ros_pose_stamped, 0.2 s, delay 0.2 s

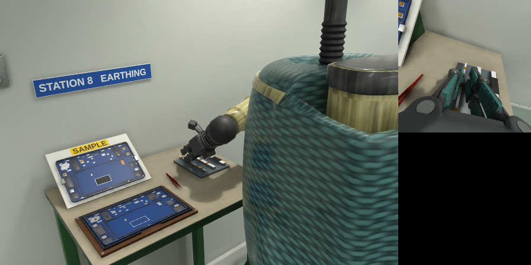R 560 145 853, 75 25 -61, 32 -95 0, 15. Camera -479 442 1337, 89 -29 -35, -32 -95 -4
pose: {position: {x: 0.5602, y: 0.1454, z: 0.8529}, orientation: {x: -0.884, y: -0.145, z: -0.438, w: 0.071}}
gripper: {position: 0.0151}

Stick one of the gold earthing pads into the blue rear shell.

pose: {position: {x: 0.5597, y: 0.1449, z: 0.8517}, orientation: {x: -0.884, y: -0.145, z: -0.438, w: 0.071}}
gripper: {position: 0.0061}
